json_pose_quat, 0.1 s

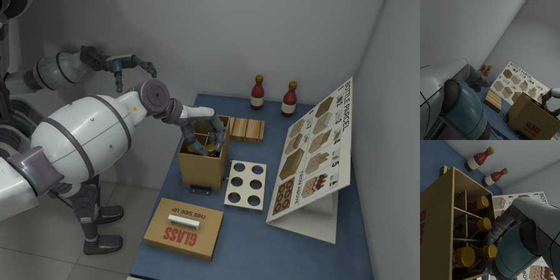R 618 -386 163, 25 -34 -91, 84 54 3, 19, tips 21 35 153, 30 77 155, 5 72 155. L 407 46 144, 29 -91 -28, -94 -23 -24, 119, tips 21 13 152, 30 -130 154, 6 -130 154. Camera 528 -943 776, 11 69 -72, 98 -20 -3
{"right": {"position": [0.618, -0.386, 0.163], "rotation": [0.198, 0.472, 0.855, -0.089], "gripper": 0.019, "thumb": [0.021, 0.035, 0.153], "index": [0.030, 0.077, 0.155], "middle": [0.005, 0.072, 0.155]}, "left": {"position": [0.407, 0.046, 0.144], "rotation": [0.290, 0.583, -0.549, 0.524], "gripper": 0.119, "thumb": [0.021, 0.013, 0.152], "index": [0.030, -0.130, 0.154], "middle": [0.006, -0.130, 0.154]}}

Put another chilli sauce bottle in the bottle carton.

{"right": {"position": [0.618, -0.386, 0.164], "rotation": [0.198, 0.471, 0.855, -0.090], "gripper": 0.005, "thumb": [0.020, 0.035, 0.153], "index": [0.030, 0.076, 0.155], "middle": [0.005, 0.071, 0.155]}}
